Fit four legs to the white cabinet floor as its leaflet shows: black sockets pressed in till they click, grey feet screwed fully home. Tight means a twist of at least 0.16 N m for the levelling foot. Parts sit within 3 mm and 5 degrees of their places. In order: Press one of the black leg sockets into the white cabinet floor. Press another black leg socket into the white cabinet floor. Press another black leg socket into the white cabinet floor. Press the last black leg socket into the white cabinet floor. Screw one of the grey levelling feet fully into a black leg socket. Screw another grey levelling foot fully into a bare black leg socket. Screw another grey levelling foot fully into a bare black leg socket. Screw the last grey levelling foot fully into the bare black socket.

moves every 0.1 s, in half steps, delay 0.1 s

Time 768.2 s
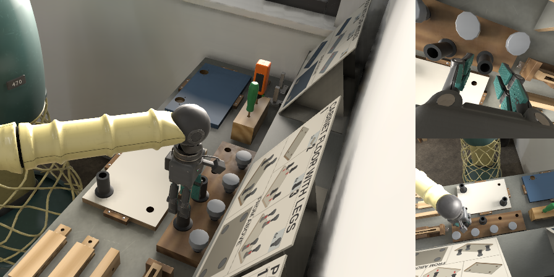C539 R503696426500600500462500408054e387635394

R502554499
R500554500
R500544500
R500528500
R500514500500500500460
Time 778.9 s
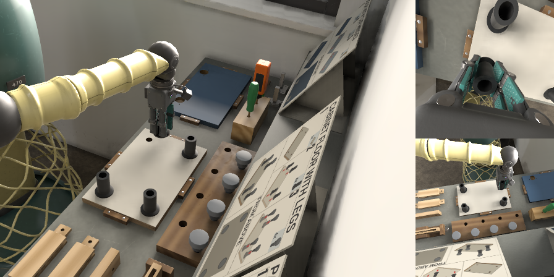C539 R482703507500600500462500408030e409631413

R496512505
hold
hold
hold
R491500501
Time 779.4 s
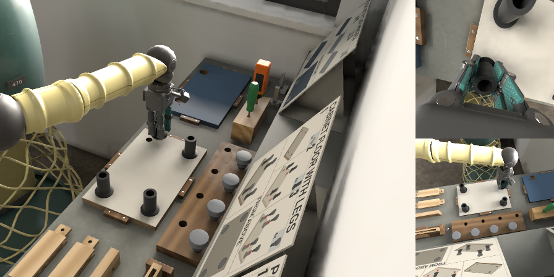C539 R481705508500600500462500408030e409632414

R480502502
R471504504
R468506503
R474508504
R484506502
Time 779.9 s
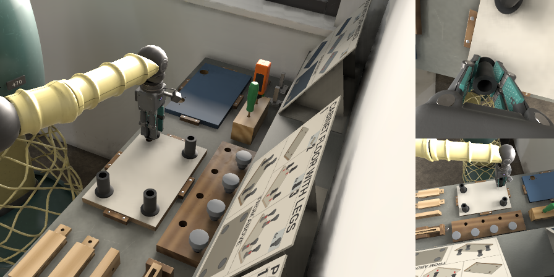C539 R474707509501600500462500408030e407632411

R493508500
R497510500
R500512500
R500514500
hold
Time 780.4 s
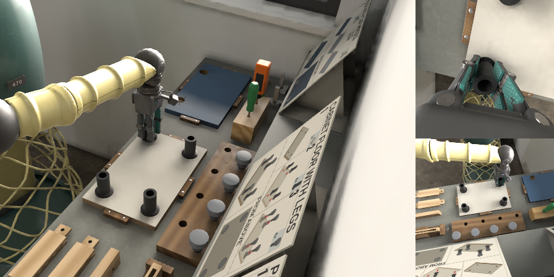C539 R473709509500600500462500408030e407633411

hold
R500504500
hold
R500506500
R500514500
R501522502
R501524502
R500528500
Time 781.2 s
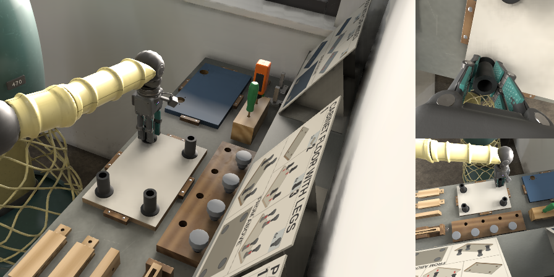C539 R473711509500600500462500408030e407634411

R500524500
hold
R500510500
R500498500
R500496500
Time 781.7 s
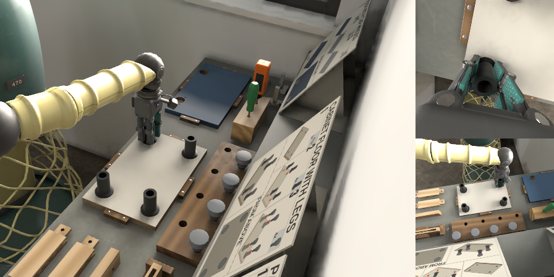C539 R473712509500600500462500408030e407634411

hold
hold
R500500500
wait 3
R500500500500500500536
hold
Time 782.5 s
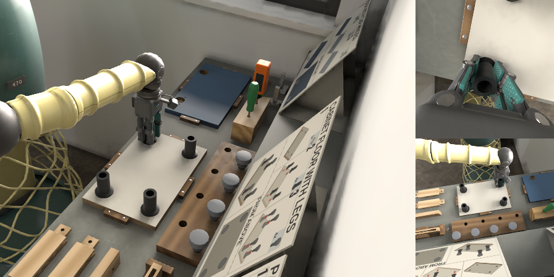C539 R473712509500600500462500408030e407634411

hold
hold
hold
hold
R498494501
R500482500
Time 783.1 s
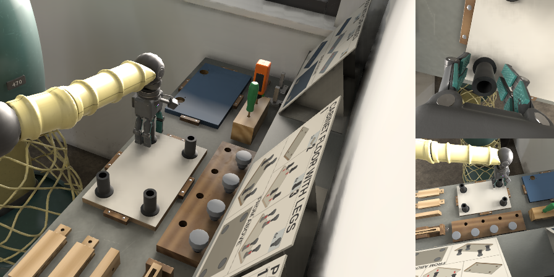C539 R473712509500600500462500408066e407634411

R501470502
R501456502
R500446500
R499442498
R509448496
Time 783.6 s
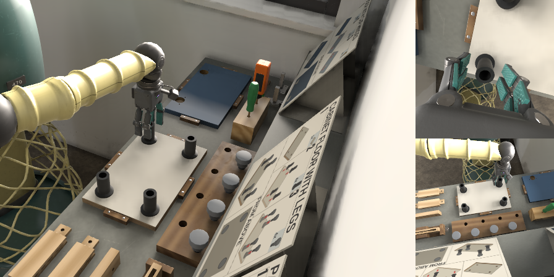C539 R473701509501600500462500408066e406627411

R537462486
R563478477
R584488469e521512519
R596494466
R598498465
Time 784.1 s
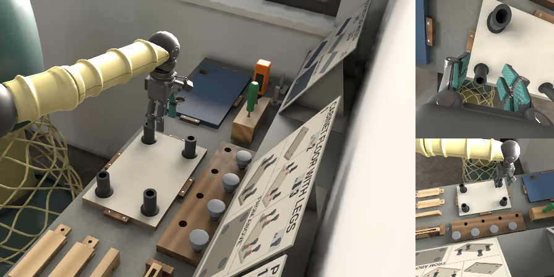C539 R488693503500600500462500408066e409627415

R599498463
R599500463
R599502463
R599506463
R599508463
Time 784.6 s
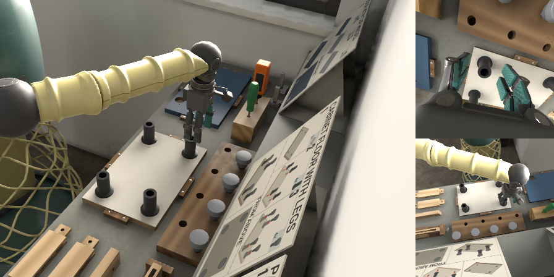C539 R516693493499600501462500408066e418630425

R599510463
R594510467
R581512472
R563512477
R543512484
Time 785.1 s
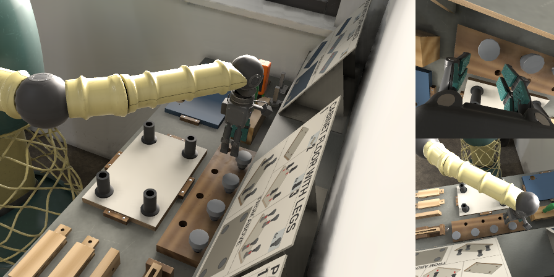C539 R540696483499600501461500408066e429636441

R523508491
R510504497
R502500499
hold
hold
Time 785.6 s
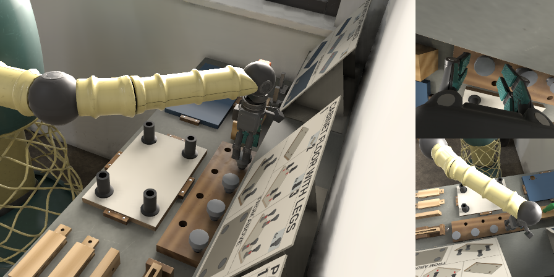C539 R544697482500600500462500408066e430637443

R500510500
R500520500
R500530500
R500532500
R498524501
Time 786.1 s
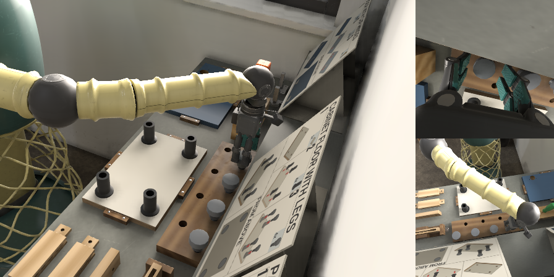C539 R544702482500600500462500408066e430640443

R500512500500500500460
R500506500500500500460
R500504500500500500460
R500502500500500500460
R500502500500500500490
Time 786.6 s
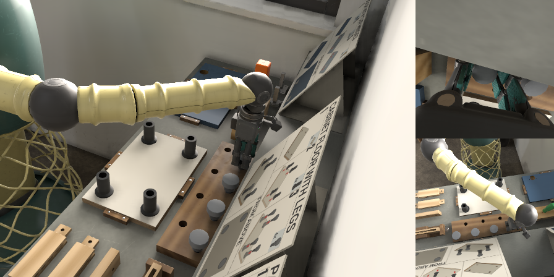C539 R544705482500600500462500408045e430641443

R500502500500500500490
R500502500498500501490
hold
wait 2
R500492500
R500482500
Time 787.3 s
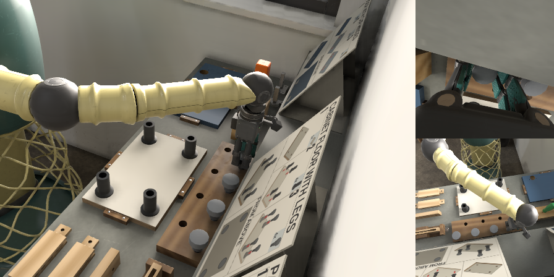C539 R544705482500600500462500408045e431641444

R498466501
R497456502
R483454507
R467458516500498500500
R450456526500486500500
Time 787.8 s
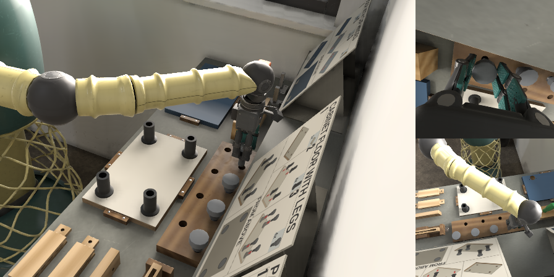C539 R542695483500600499462499408045e428634441

R437456533501472502500
R431460537501456502500
R430466536501446502500
R428470537501444502500
R429474538501442502500
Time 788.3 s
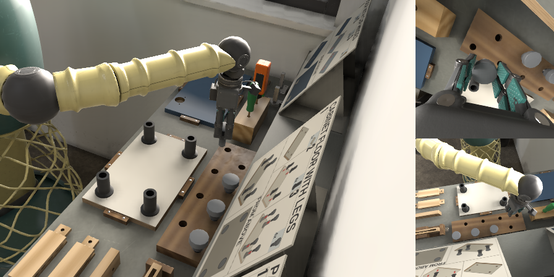C539 R524685492501600500497500400045e420627429

R436482534500442503500
R447490528500444503500
R462500520501452502500
R478506514501462502500
R492504506501480502500
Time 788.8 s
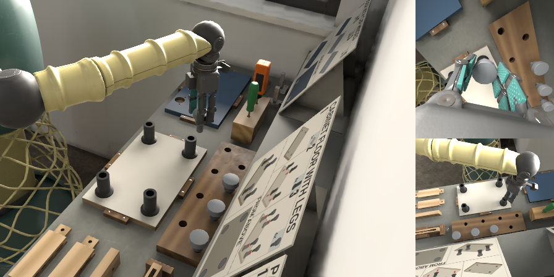C539 R510682499501600500544500410045e417627424

hold
R500500500500498500500
hold
hold
R490502490e495508489
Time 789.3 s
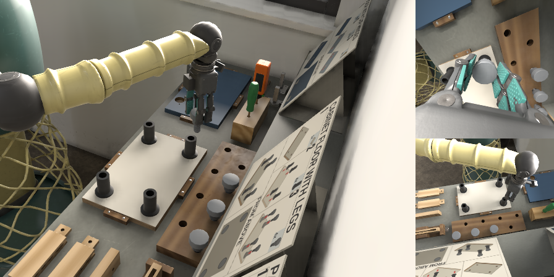C539 R510682500500600500550500413045e417627424

R480506480
R479508478
R485510486
R491510494
R497510500
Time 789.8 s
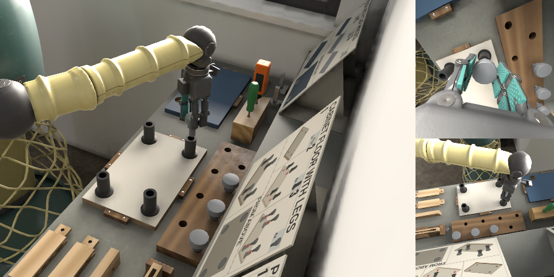C539 R506684496500600500550500413045e413629419

R500512500
R500514500
R500510500
hold
hold
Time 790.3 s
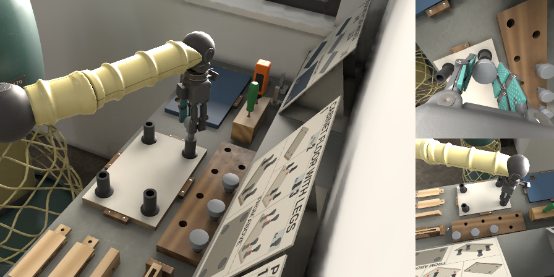C539 R506687496500600500550500413045e413630419

hold
R500510500
R498520501
R500520500
R500512500500502500500
R500506500500512500500
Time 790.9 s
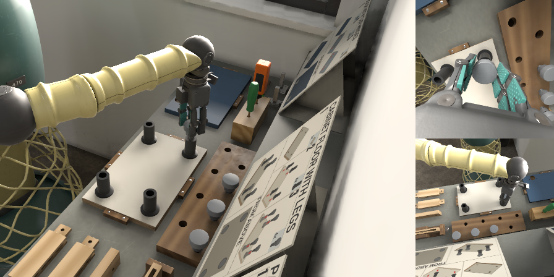C539 R506691495500600500550500413045e414632419

R500504500500528500500
R500502500500558500500
R500502500500586500500
R500502500500596500500
R498502501498598501500e500490503
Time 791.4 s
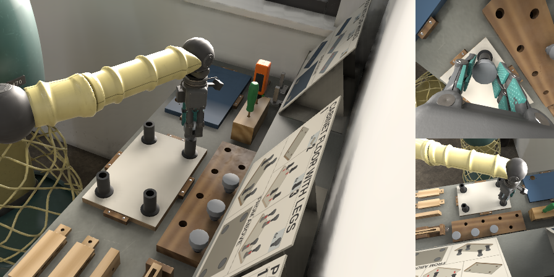C539 R506691495500600501500501400045e413629419

R498502501498600501500
R498502501500604500500
R498502501500604500500
R500502500500604500500
R500504500501604502500
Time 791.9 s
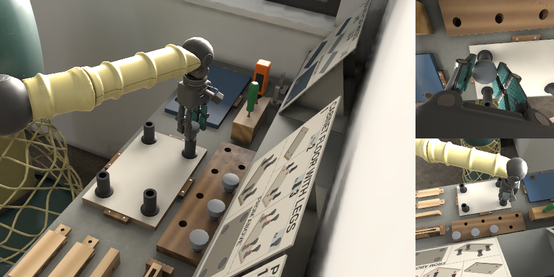C539 R506691495501600500418500443045e413624420

R500504500501604502500
R498504501500604500500
R498504501500606500500
R498504501501604502500
R500504500501604502500
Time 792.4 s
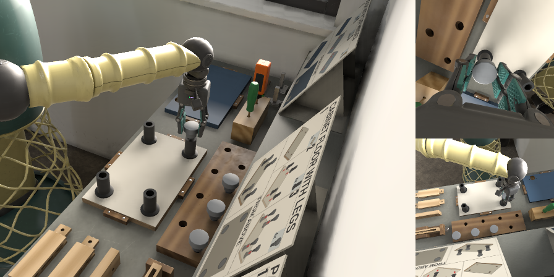C539 R505691495501600500408501538045e412617422

R498504501500604500500e499480508
R500504503500604500500
R500504500501604502500
R500504500501604502500
R500504503500604500500
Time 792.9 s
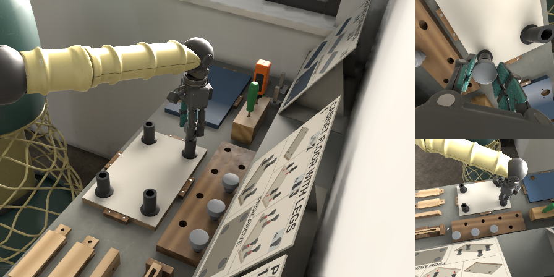C539 R506691495500600500480500598045e411609425

R500504503500606500500
R500504500500604500500
R500504500502604499500
R500504500502604499500
R500506500500604500500
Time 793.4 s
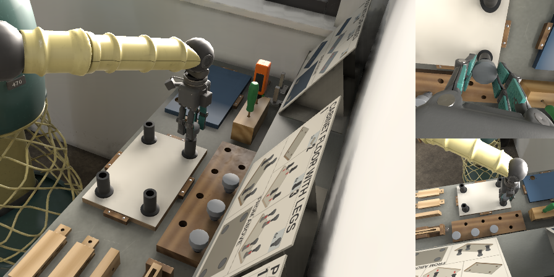C539 R505691495500600500572500570045e410600431

R500506500500606500500
R500506500500576500500
R500506500500532500500
hold
hold
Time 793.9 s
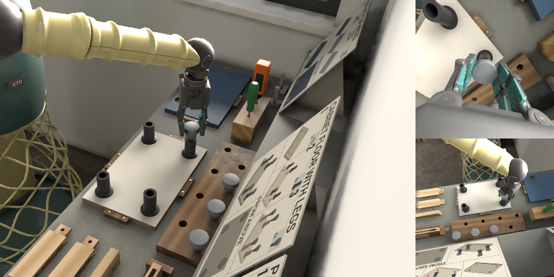C539 R506691496500600500599500512045e410594435

R500500500500500500500
hold
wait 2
R500502500500488500512
R498502501500470500500
R498502501500438500500
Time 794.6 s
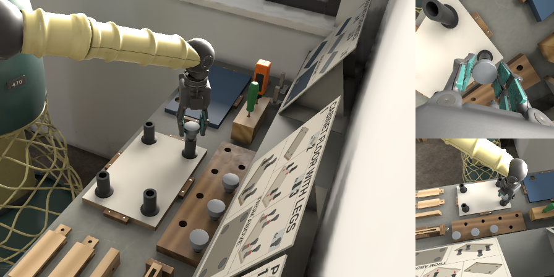C539 R505692496500600500597500523057e410595434

R500500500500410500500
R500500500500396500500
R500500500500394500500
R500500500500394500500
R500500500500394500500
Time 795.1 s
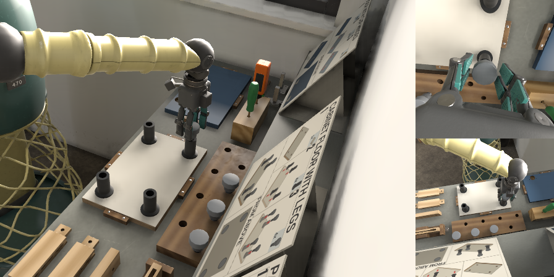C539 R505692496500600500539500592057e411605428

R500500500502394499500
R500500500500394500500
R500500500500396500500
R501500502500398500500
R501500502500400500500
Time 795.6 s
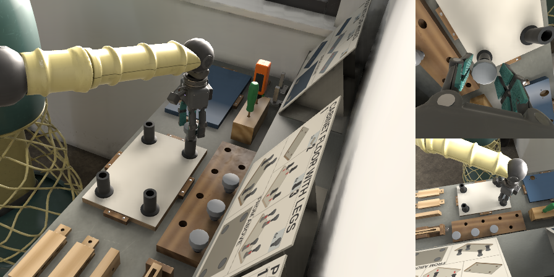C539 R506692495500600500444500583057e412614423

R500500500500400500500
R500500500500398500500
R500500500500400500500
R500500500500400500500
R500500500500400500500
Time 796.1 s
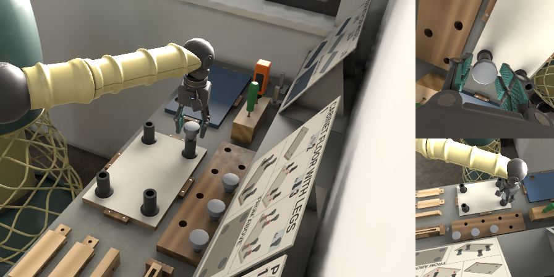C539 R506692495500600500400500501057e412621421

R500500500499398498500
R498500501499400498500
R498500501500400500500
R501500502498398501500
R501500502498398501500
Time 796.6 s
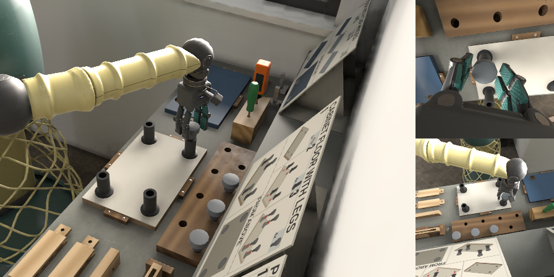C539 R506692495500600500442500418057e413627419

R498500501500400500500
R500498500500400500500
R500500500500398500500e503522498
R501502502500406500500
R500500500500432500500
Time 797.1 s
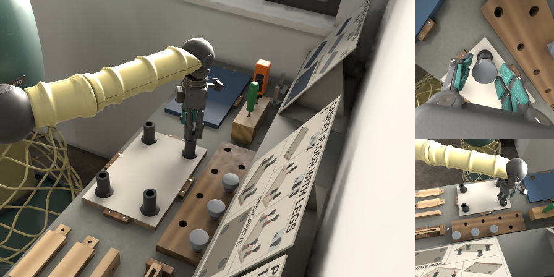C539 R506692496500600500532500405057e413632419

R500498500499462498460
R498502501499496498460
R498502501500528500460
R500502500501564502490
R500502500500588500490
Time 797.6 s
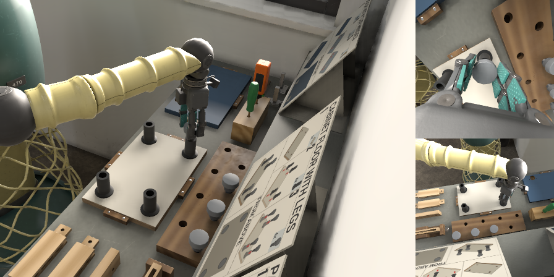C539 R506692495500600500525500403045e413631419

R498502501500598500490e498488501
R500502500501600502500
R500502500501602502500
R498502501500604500500
R498502501500602500500
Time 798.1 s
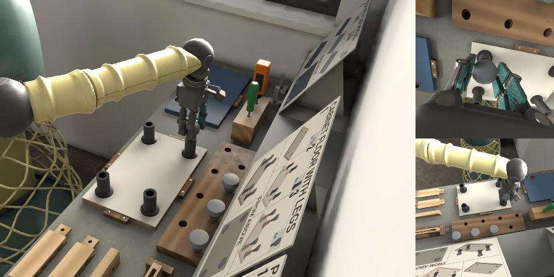C539 R506692495500600500435500424045e413626420

R500502500501604502500e501490504
R500502500501604502500
R498502501500604500500
R498502501500604500500
R500502500500604500500
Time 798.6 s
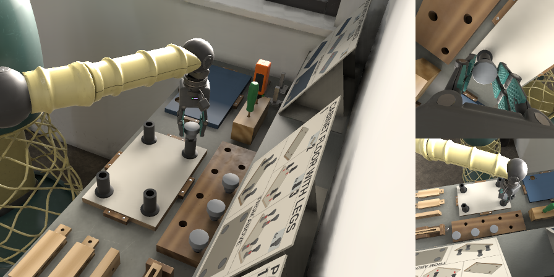C539 R505692495500600500401500513045e412621421

R500502500500604500500
R500504500500604500500
R498504501500604500500
R498504501500604500500
R500504500500604500500
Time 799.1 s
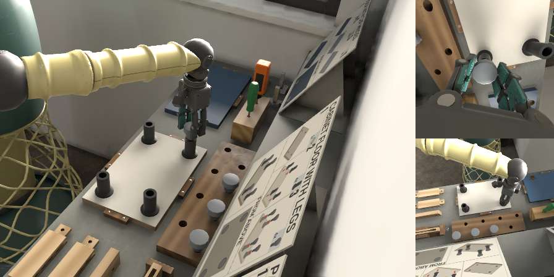C539 R505692495500600500456500590045e412613424

R501504502500604500500
R501504502500604500500e498472514
R498504501500604500500
R498504501500606500500
R498504501500604500500
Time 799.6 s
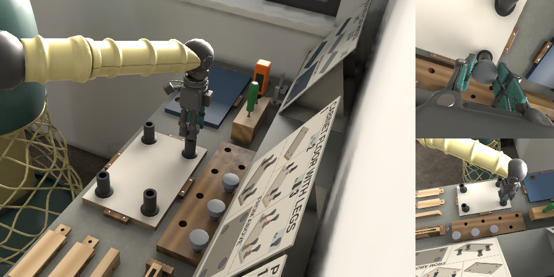C539 R505692495500600500551500586045e411604428

R500504500500604500500
R500504500500606500500
R498504501500602500500
R498504501498568501500
hold
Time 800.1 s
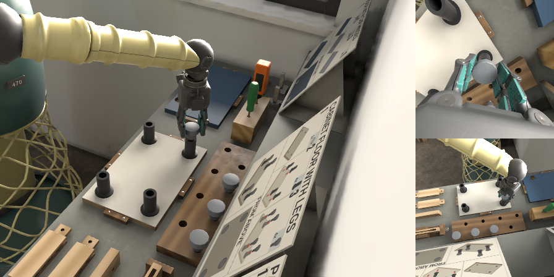C539 R506692496500600500599500514045e410595434

R500504500500504500500
hold
hold
R500500500500500500500
hold
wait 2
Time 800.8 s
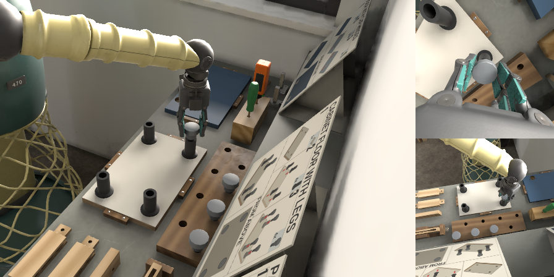C539 R506692495500600500599500512045e410594434

R500502500498486501512
R498502501498470501500
R498502501500438500500
R500498500500408500500
R500498500500396500500
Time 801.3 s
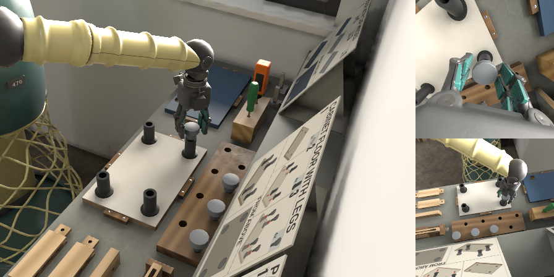C539 R505692495500600500584500554057e410599431

R501500502500396500500
R501502502500394500500
R500500500500394500500
R500500500500394500500
R500500500500394500500
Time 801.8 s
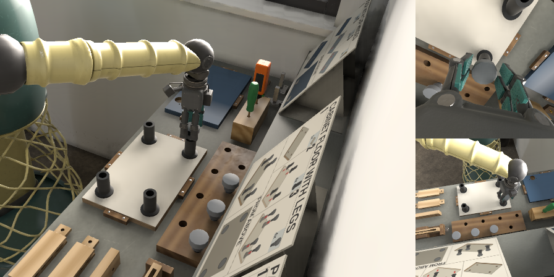C539 R505692496500600500500500600057e411610425

R500500500500394500500
R500500500500398500500
R500500500500400500500
R500500500500400500500
R501500502500400500500
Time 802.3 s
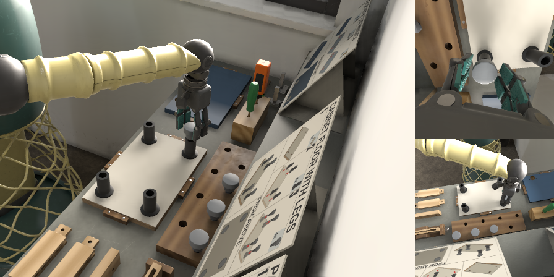C539 R506692495500600500417500555057e412618422

R500500500500398500500
R498500501500400500500
R500498500500400500500
R500500500500398500500
R501500502500400500500
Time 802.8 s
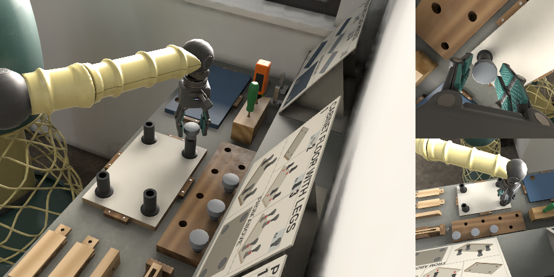C539 R506692496500600501407500463057e413624420

R500500500499400498500
R498500501499400498500
R498500501498398501500
R500500500498398501500
R501500502500398500500
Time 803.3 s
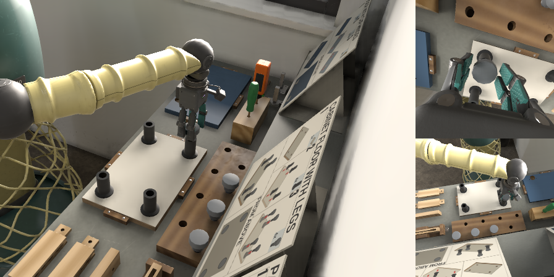C539 R505692495500600500477500403057e413629419

R500500500500400500500e502524496
R500500500500408500500
R500500500500432500500
R501500502499462498460
R498502501499494498460
